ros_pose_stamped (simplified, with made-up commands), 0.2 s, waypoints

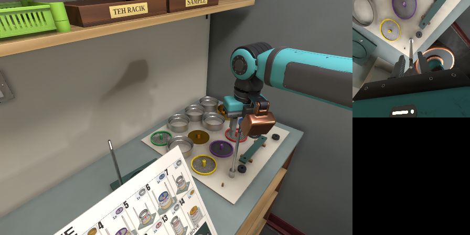R 574 -9 1011, 0 0 -100, -42 -91 0, 34. Base. Camera 252 413 1407, 71 -43 -56, -54 -84 -3
pose: {position: {x: 0.5745, y: -0.0094, z: 1.0110}, orientation: {x: 0.976, y: -0.217, z: 0.001, w: 0.002}}
gripper: {position: 0.0338}
base: {forward: 0.0000, left: 0.0000, turn_left: 0.000}

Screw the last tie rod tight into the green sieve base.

pose: {position: {x: 0.5744, y: -0.0094, z: 0.9844}, orientation: {x: 0.977, y: -0.215, z: 0.001, w: 0.001}}
